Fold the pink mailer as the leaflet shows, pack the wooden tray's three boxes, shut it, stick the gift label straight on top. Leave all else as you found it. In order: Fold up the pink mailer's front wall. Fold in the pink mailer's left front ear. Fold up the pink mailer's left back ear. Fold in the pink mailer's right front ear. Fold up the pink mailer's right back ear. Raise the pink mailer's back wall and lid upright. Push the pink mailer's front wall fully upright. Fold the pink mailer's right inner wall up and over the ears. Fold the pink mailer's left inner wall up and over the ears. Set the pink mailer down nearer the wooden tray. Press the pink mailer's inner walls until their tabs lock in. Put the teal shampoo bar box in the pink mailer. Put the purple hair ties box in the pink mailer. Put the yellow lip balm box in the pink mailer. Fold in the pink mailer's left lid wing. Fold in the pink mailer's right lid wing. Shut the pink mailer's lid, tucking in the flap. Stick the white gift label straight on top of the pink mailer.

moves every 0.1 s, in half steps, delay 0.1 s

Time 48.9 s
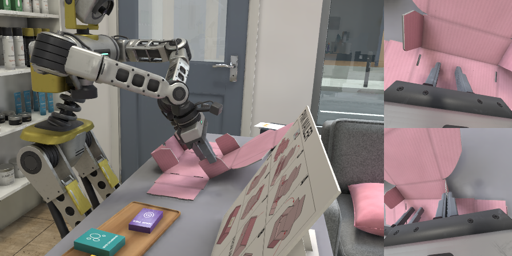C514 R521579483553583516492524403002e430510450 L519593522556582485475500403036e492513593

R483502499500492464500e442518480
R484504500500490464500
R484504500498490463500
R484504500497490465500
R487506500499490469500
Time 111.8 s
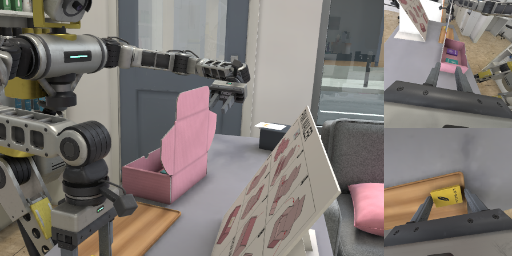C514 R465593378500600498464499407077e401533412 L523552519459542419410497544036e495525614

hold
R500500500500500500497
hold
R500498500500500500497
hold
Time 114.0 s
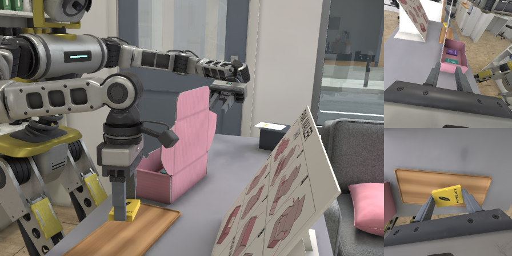C514 R477575403501600498496498400064e406529412 L523552519459542419410497544036e495525614

R524478593500460500500
R483484580502460501500
R440492567502460501500
R419498558501460498500
R426500561503460500500
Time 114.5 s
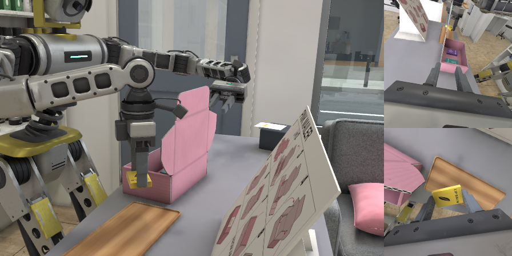C514 R477570426501600498533498406064e407529413 L523552519459542419410497544036e495525614

R469502575502460501500
R516502586502460501500
R545502591502462501500e577502528
R552502589500464500500
R554502590500466500500
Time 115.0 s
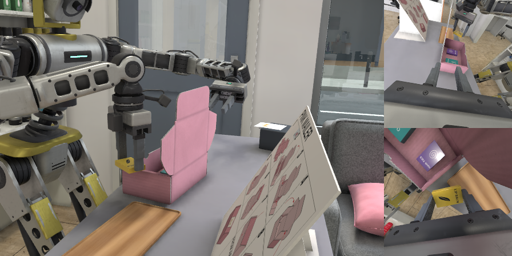C514 R473570447502600500566499425064e410531414 L523552519459542419410497544036e495525614

R554504590500466500500e581486543
R554504590500464500500e577482548
R551508584500466500500
R539538564501476498500
R523570539501486498500
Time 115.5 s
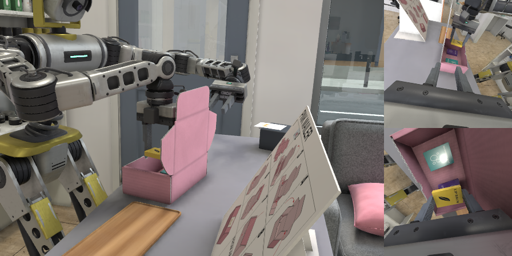C514 R487572471501600500587499450064e431529427 L523552519459542419410498544036e495525614

R510578516500492500500
R502568504
R500556500501500498500
R498544499
R498526499
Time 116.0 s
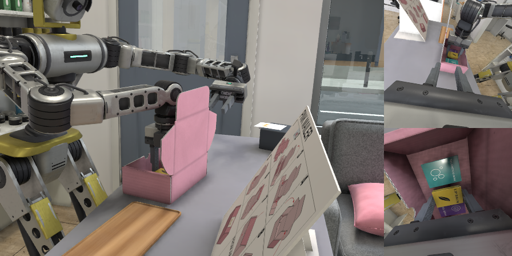C514 R490589476501600500590499457064e433537431 L523552519459542419410497544036e495525614

hold
hold
hold
R500498500500500500509 L496520492500500500473
R500490500 L494542482500500500464
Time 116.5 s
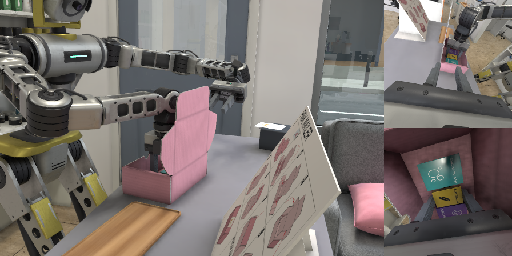C514 R490593476502600500590499457064e433538431 L523552519459542419410498544036e495525614

R502456501 L489558476
R500420500 L489560476
R500402500 L492538484
R497406495503500500488 L499514494
R474430475522500492500
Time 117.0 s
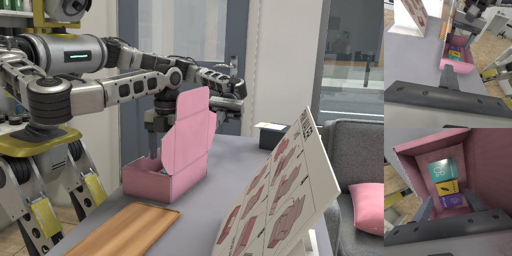C514 R490575476502600500590498457073e434532430 L521564513459542419410497544000e495531611

R447456451539502483479
R434470438550502478500
R436472439553500478488
R440472437553500478500
R448468434553500478500
